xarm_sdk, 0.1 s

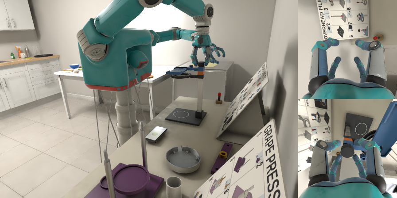R 458 -25 295, 0 1 -100, -75 67 0, 45, tips 0 -29 123, 30 0 123, 0 29 123, -30 0 123. L 514 266 272, 65 -48 -59, -76 -49 -43, 56, tips 0 34 123, 35 0 123, 0 -35 123, -35 0 123. Base. Camera 579 -917 441, -39 86 -34, 92 39 -6
right.set_servo_cartesian([457.7, -25.4, 294.5, 179.8, 0.5, -131.8])
right.set_gripper_position(305)
right.move_thumb(0.0, -29.3, 122.6)
right.move_index(29.7, 0.0, 123.5)
right.move_middle(0.0, 29.3, 123.5)
right.move_ring(-29.7, 0.0, 123.4)
left.set_servo_cartesian([513.9, 266.2, 272.4, -144.2, -42.9, -83.3])
left.set_gripper_position(376)
left.move_thumb(0.0, 34.2, 122.8)
left.move_index(34.9, 0.0, 122.9)
left.move_middle(0.0, -34.9, 122.9)
left.move_ring(-35.2, 0.0, 122.6)
base.move(0.0, 0.0, 0.0)

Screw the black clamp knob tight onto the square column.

right.set_servo_cartesian([458.1, -25.3, 294.2, 180.4, 0.6, -105.5])
right.set_gripper_position(306)
right.move_thumb(0.0, -29.4, 122.6)
right.move_index(29.6, 0.0, 123.5)
right.move_middle(0.0, 29.1, 123.5)
right.move_ring(-29.6, 0.0, 123.4)
left.set_servo_cartesian([513.9, 266.1, 272.4, -144.1, -42.9, -83.3])
left.move_thumb(0.0, 33.7, 122.8)
left.move_index(34.8, 0.0, 123.0)
left.move_middle(0.0, -34.7, 122.9)
left.move_ring(-35.1, 0.0, 122.7)
